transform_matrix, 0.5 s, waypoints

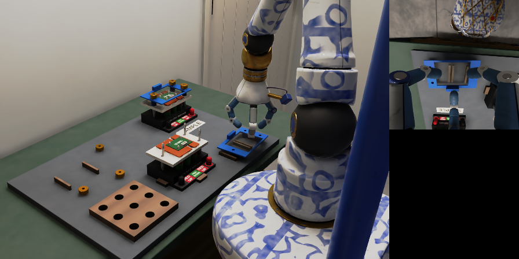R 323 -215 82, 0 1 -100, 44 90 0, 52, tips 0 -34 135, 30 17 135, -30 17 135. Base. Camera -161 666 630, 53 -70 -48, -79 -61 2
matrix: -0.899 0.438 -0.005 0.323 0.438 0.899 0.005 -0.215 0.007 0.003 -1.000 0.082; gripper: 0.052; thumb: 0.000 -0.034 0.135; index: 0.030 0.017 0.135; middle: -0.030 0.017 0.135
base: 0.000 0.000 0.000

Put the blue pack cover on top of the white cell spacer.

matrix: -0.899 0.438 -0.007 0.322 0.438 0.899 0.002 -0.217 0.007 -0.002 -1.000 0.078; gripper: 0.066; thumb: 0.000 -0.046 0.144; index: 0.041 0.023 0.143; middle: -0.040 0.023 0.143
base: -0.001 0.000 0.000
